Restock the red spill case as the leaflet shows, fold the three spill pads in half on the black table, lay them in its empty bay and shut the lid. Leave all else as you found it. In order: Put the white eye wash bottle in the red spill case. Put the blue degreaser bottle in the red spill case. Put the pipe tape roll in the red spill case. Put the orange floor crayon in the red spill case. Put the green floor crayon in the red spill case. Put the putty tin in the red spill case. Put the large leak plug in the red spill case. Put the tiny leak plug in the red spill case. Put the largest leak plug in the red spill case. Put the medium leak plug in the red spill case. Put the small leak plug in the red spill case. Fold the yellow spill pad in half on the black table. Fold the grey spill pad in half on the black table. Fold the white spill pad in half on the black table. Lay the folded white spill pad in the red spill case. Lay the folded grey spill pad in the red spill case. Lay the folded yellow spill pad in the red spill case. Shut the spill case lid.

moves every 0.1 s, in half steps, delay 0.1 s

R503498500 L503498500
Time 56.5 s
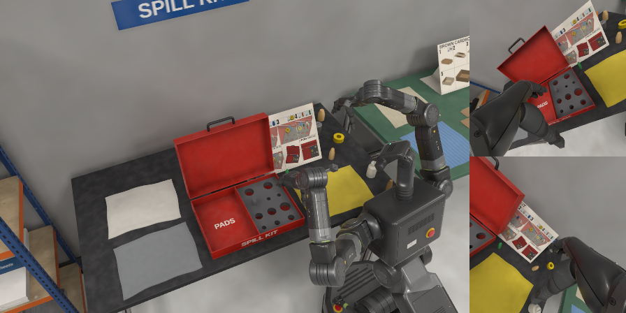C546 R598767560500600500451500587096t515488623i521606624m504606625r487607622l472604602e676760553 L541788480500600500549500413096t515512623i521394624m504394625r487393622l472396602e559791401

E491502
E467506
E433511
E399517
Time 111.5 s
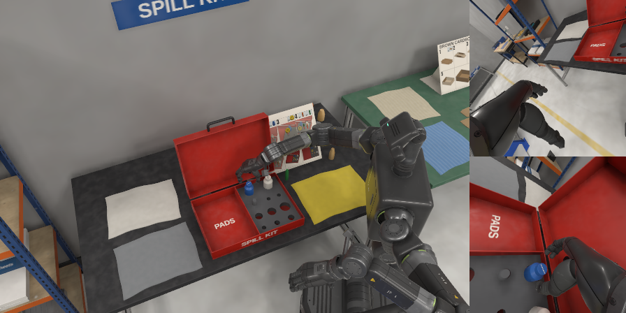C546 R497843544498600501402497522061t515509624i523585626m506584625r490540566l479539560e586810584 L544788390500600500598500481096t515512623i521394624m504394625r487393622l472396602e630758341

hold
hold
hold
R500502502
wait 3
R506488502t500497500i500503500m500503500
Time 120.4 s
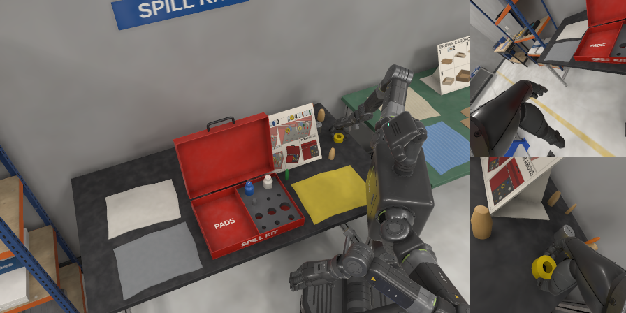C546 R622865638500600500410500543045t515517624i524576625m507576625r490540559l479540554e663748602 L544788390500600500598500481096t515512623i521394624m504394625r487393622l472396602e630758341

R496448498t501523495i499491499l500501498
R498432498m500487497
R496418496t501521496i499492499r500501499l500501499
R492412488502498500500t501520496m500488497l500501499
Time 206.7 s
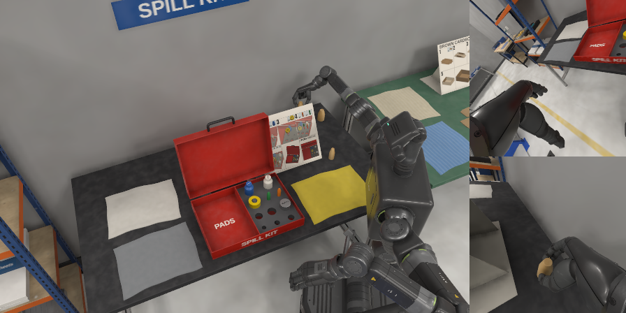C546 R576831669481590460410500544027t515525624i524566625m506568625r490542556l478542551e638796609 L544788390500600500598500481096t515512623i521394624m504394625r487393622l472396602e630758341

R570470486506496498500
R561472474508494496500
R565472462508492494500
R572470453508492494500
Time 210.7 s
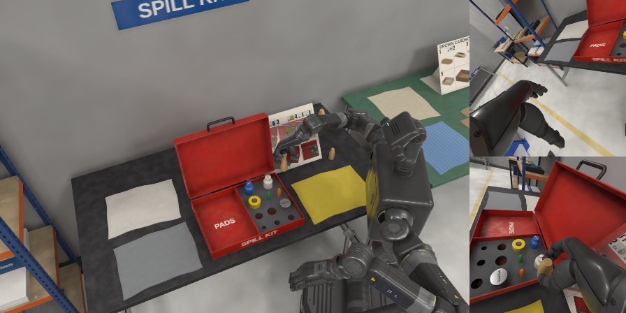C546 R536824549490593465403499526027t515525624i524566625m506568625r490542556l478542551e621812601 L544788390500600500598500481096t515512623i521394624m504394625r487393622l472396602e630758341

R445514420498506502500e410560439
R443514420496506502500e414556433
R443514422496506502500
R443514422496506504500t500514496m501493497r500501500
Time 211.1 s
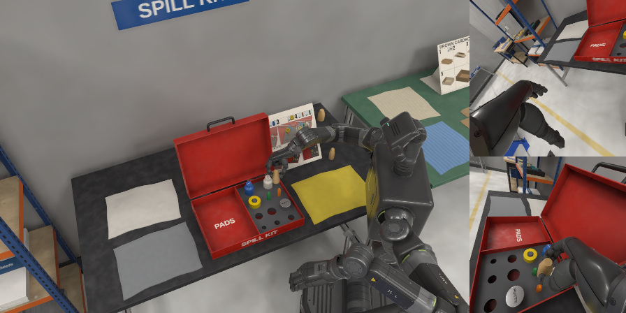C546 R524827531487592463405498530027t515525624i524566625m506568625r490542556l478542551e605822589 L544788390500600500598500481096t515512623i521394624m504394625r487393622l472396602e630758341

R445514422496506504500
R447518424496506504500
R452530432498506502500
R458544443
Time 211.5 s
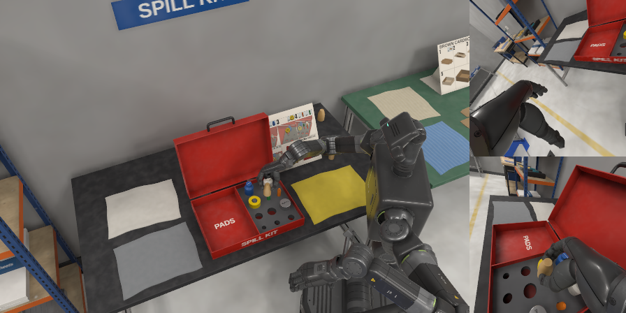C546 R514831517483591462406497534027t514525624i524566625m507568625r490543556l478542551e593827576 L544788390500600500598500481096t515512623i521394624m504394625r487393622l472396602e630758341

R466556457498502500500
R475558473
R483548485
R490536488
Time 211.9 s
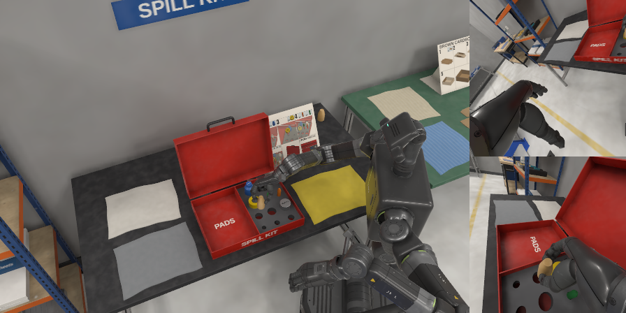C546 R509841510483591461406498535027t514525624i524566625m507568625r490543556l478542551e592831570 L544788390500600500598500481096t515512623i521394624m504394625r487393622l472396602e630758341

R494520494
hold
Rt502514497m499493498
hold
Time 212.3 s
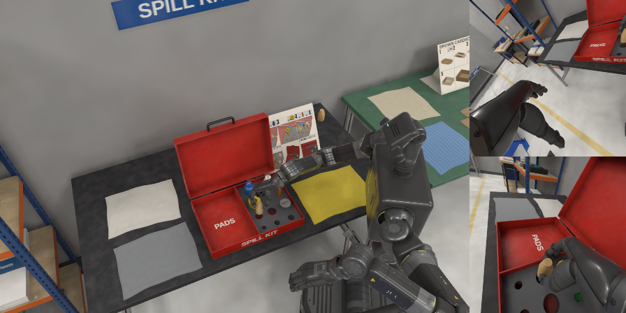C546 R508844509483591461406497535027t514525624i524566625m507568625r490543556l478542551e593832569 L544788390500600500598500481096t515512623i521394624m504394625r487393622l472396602e630758341

hold
R500500502
hold
R502500504
R502500504
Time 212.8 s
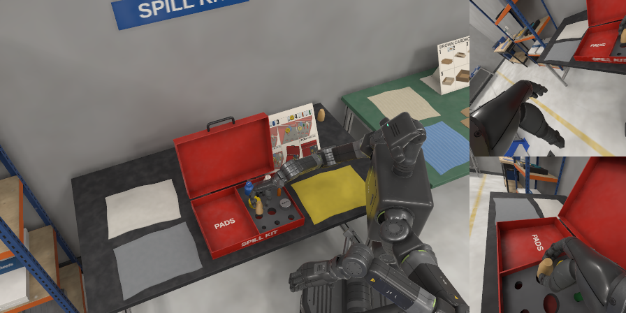C546 R508844509483591461406497535027t515525624i524566625m506568625r490543556l478542551e593833569 L544788390500600500598500481096t515512623i521394624m504394625r487393622l472396602e630758341

hold
hold
hold
R498504502
R498508502
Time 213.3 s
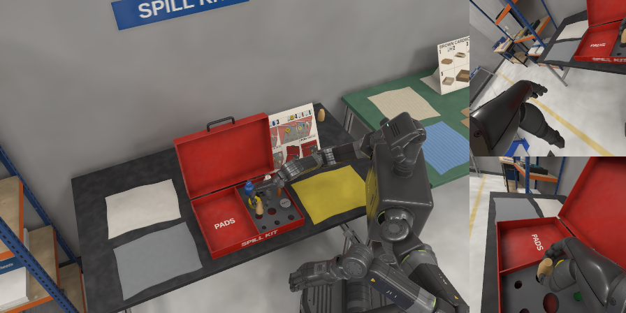C546 R508844509483591461406497535027t515525624i524566625m506568625r490543556l478542551e593833569 L544788390500600500598500481096t515512623i521394624m504394625r487393622l472396602e630758341

R498512502
R498512502
R498512502
R498512502
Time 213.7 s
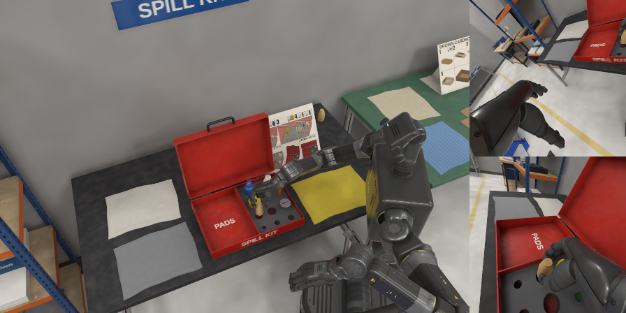C546 R508846509483591461406497535027t515525624i524566625m506568625r490543556l478542551e594833569 L544788390500600500598500481096t515512623i521394624m504394625r487393622l472396602e630758341

R498512502
R498512502
R496512502498500502500
R496510502
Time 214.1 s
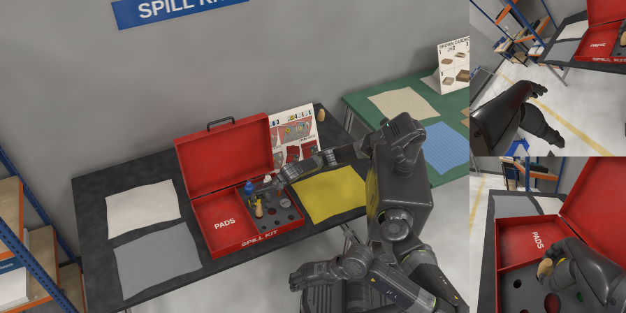C546 R507849509483590461406497534027t515525624i524566625m506568625r490543556l478542551e595834568 L544788390500600500598500481096t515512623i521394624m504394625r487393622l472396602e630758341

R498510504
R500510504e502498504
R500512502
R498512502
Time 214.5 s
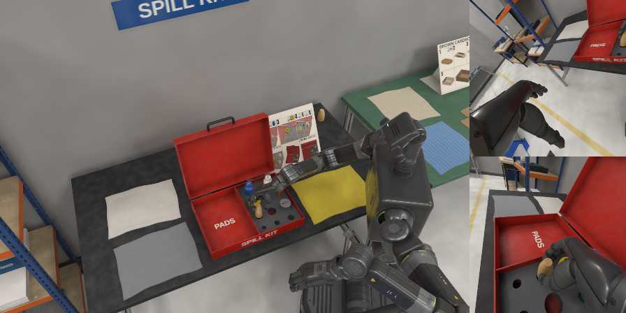C546 R507851509482590461406497535027t515525624i524566625m506568625r490543556l478542551e596834569 L544788390500600500598500481096t515512623i521394624m504394625r487393622l472396602e630758341

R498512502
R500512502
R500512502
R500512502
